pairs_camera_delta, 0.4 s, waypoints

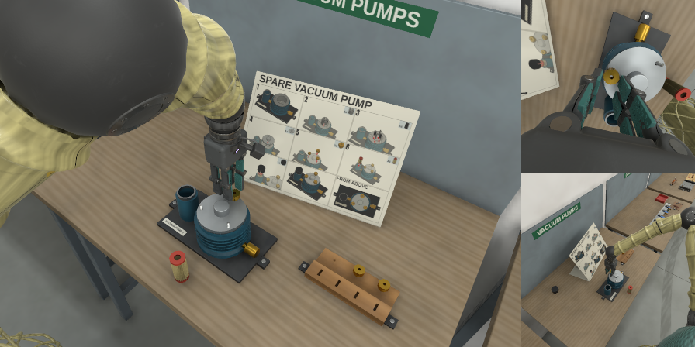R -74 27 876, -1 72 69, -59 55 -59, 29. Base. Camera 1653, 2 -71 -70

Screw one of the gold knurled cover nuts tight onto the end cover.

position x=-1 y=+0 z=+0 grip=-29
